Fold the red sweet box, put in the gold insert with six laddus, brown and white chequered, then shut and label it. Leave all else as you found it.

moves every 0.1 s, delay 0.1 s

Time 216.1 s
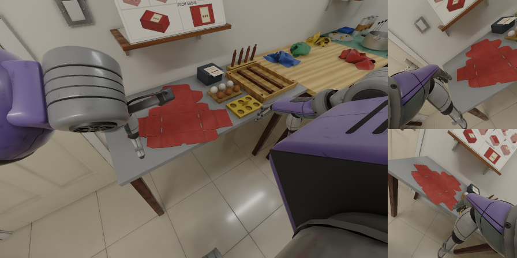C549 R555586320500600500448500586096t515488623i521606624m504606625r487607622e605570245 L457572305500600500552500415096t515512623i521394624m504394625r487393622e400520254 E469549

hold
B501498500
B503495500
B506489500
B508483501
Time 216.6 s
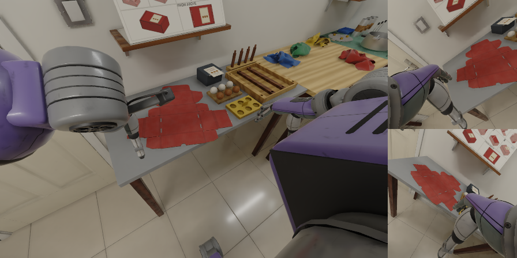C549 R555585321500600500448500586096t515488623i521606624m504606625r487607622e605570245 L457572305500600500552500415096t515512623i521394624m504394625r487393622e400520254 E469549

B511478501
B514474501
B516471500
B517467501
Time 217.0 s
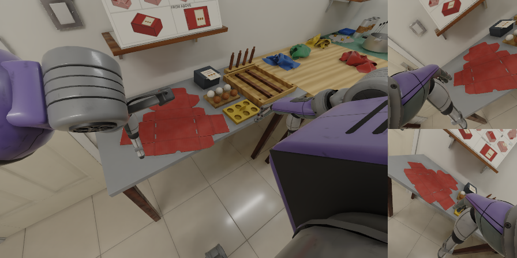C549 R555585321500600500448500586096t515488623i521606624m504606625r487607622e604570244 L457572305500600500552500415096t515512623i521394624m504394625r487393622e399520253 E469549

B518465501
B519464501
B519465501
B519464501
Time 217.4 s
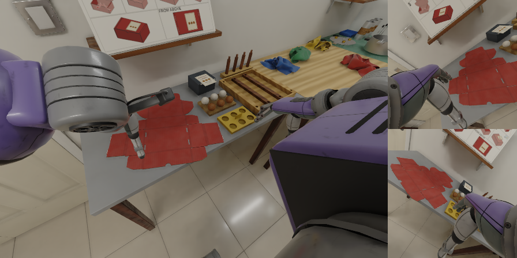C549 R555586320500600500448500585096t515488623i521606624m504606625r487607622e605570245 L457572305500600500552500415096t515512623i521394624m504394625r487393622e400520254 E469549

B518465501
B517467501
B515471501
B513474501
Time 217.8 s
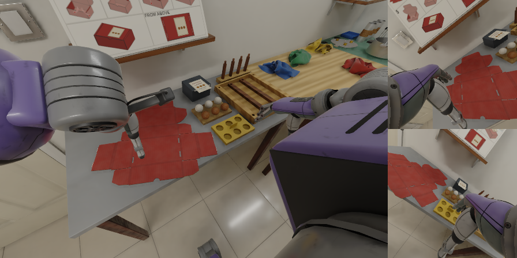C549 R555586320500600500448500585096t515488623i521606624m504606625r487607622e603570243 L457572305500600500552500415096t515512623i521394624m504394625r487393622e399520252 E469549

B511479500
B509484500
B506489500
B503494500
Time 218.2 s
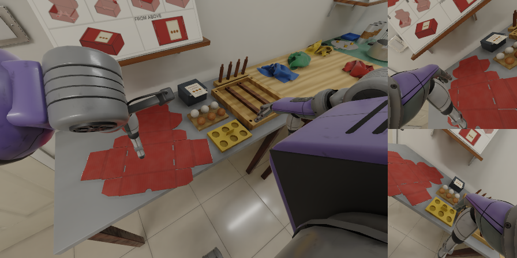C549 R555586320500600500448500585096t515488623i521606624m504606625r487607622e604570244 L457572305500600500552500415096t515512623i521394624m504394625r487393622e400520253 E469549

hold
hold
hold
hold
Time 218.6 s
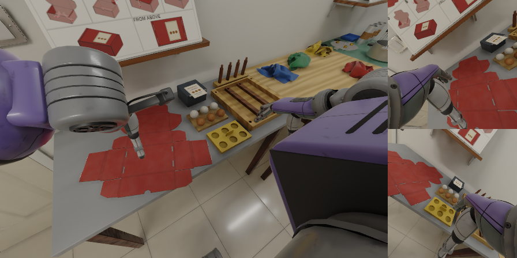C549 R555586320500600500448500585096t515488623i521606624m504606625r487607622e605570245 L457572305500600500552500415096t515512623i521394624m504394625r487393622e400520254 E469549

hold
L500501500
L497505501501500500500
L490517502502501501500
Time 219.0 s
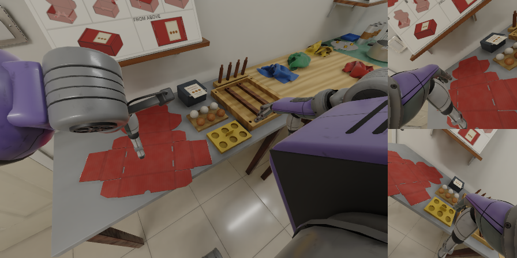C549 R555586320500600500448500585096t515488623i521606624m504606625r487607622e605570245 L457572305500600500552500415096t515512623i521394624m504394625r487393622e400520254 E469549

L483532501503502501500
L479544497504503502500
L479551491505505502500e483537478
L481554485504506502500e483540474
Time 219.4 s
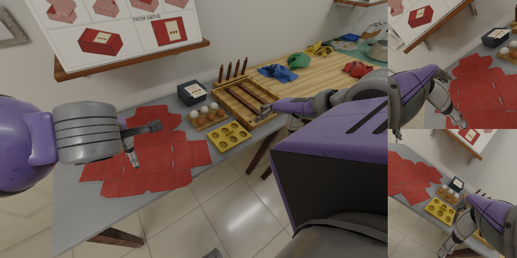C549 R555586320500600500448500585096t515488623i521606624m504606625r487607622e605570245 L450587305498600505549506413096t515512623i521394624m504394625r487393622e396528250 E469549

L487547481503506502500e487534475
L492538480502506502500
L496524486501505501500
L498512493
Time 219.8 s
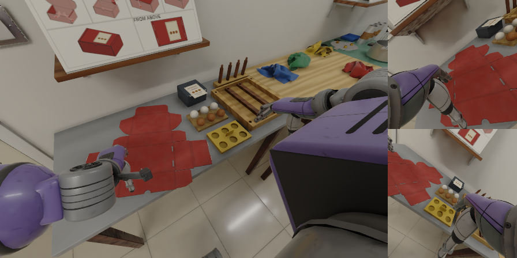C549 R555586320500600500448500585096t515488623i521606624m504606625r487607622e605570245 L444606297496599509540510409096t515512623i521394624m504394625r487393622e390542240 E469549

L500503498
hold
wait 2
R498500500
R494501502500499502500
